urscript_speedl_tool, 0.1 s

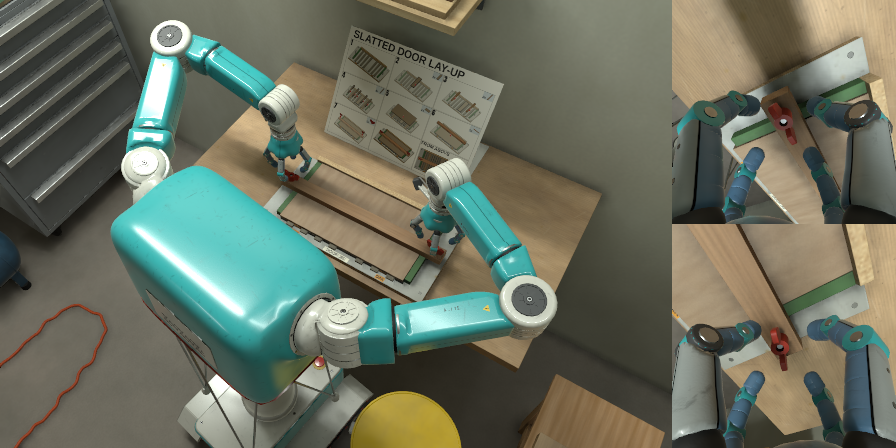R 197 1104 683, 1 100 -1, 97 -1 -25, 56, tips 0 -34 123, 34 0 123, 0 36 123, -34 0 123. L -150 1105 900, 0 100 1, 24 -1 97, 56, tips 0 34 123, 35 0 123, 0 -35 123, -34 0 123. Base. Camera 2005, -2 84 55, 100 3 0

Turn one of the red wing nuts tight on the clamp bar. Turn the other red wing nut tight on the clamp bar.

speedl(in_tool([-0.030, 0.010, 0.051, 0.00, 0.00, -0.73]), a=5) # right
rq_move(184) # right
set_thumb([0.000, 0.038, 0.001]) # right
set_index([-0.034, 0.000, 0.001]) # right
set_middle([0.000, -0.033, 0.001]) # right
set_ring([0.034, 0.000, 0.001]) # right
speedl(in_tool([-0.010, -0.016, 0.015, 0.00, 0.02, -1.32]), a=5) # left
rq_move(186) # left
set_thumb([0.000, -0.038, 0.001]) # left
set_index([-0.033, 0.000, 0.001]) # left
set_middle([0.000, 0.033, 0.001]) # left
set_ring([0.034, 0.000, 0.001]) # left
set_base([0.000, 0.000, 0.00])
